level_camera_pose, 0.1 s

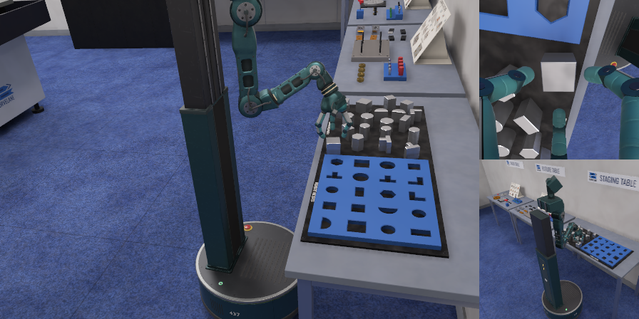R 277 792 1466, 0 100 0, -79 0 61, 69, tips 0 -43 152, 37 21 152, -37 21 152. Base. Camera 1708, -5 51 86, 100 10 0
R569698616500600500421500561069t500500500i500500500m500500500 B500500500

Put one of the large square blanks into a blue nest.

R570699616500600500421500561069
